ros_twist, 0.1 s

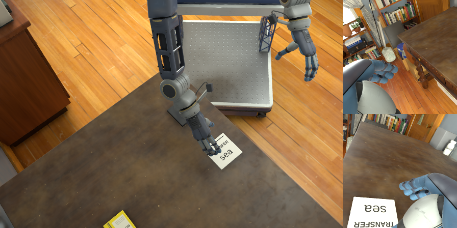R 815 -22 858, -1 49 -87, 97 21 11, 81, tips 13 -10 103, 18 89 104, 3 90 105, -11 90 102. L 639 200 1003, 38 -28 -88, -70 -71 -7, 81, tips 13 16 100, 18 -95 101, 3 -96 102, -11 -96 99. Camera 1294 -37 1911, -46 -11 -88, -9 99 -8

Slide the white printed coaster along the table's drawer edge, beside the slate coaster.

right_twist: {linear: {x: -0.117, y: -0.086, z: 0.168}, angular: {x: 0.00, y: 0.00, z: 0.00}}
right_gripper: {position: 0.081}
right_thumb: {thumb_x: 0.000, thumb_y: 0.000, thumb_z: 0.000}
right_index: {index_x: 0.000, index_y: 0.000, index_z: 0.000}
right_middle: {middle_x: 0.000, middle_y: 0.000, middle_z: 0.000}
right_ring: {ring_x: 0.000, ring_y: 0.000, ring_z: 0.000}
left_twist: {linear: {x: 0.000, y: 0.001, z: 0.000}, angular: {x: 0.00, y: 0.00, z: 0.00}}
left_gripper: {position: 0.081}
left_thumb: {thumb_x: 0.000, thumb_y: 0.000, thumb_z: 0.000}
left_index: {index_x: 0.000, index_y: 0.000, index_z: 0.000}
left_middle: {middle_x: 0.000, middle_y: 0.000, middle_z: 0.000}
left_ring: {ring_x: 0.000, ring_y: 0.000, ring_z: 0.000}
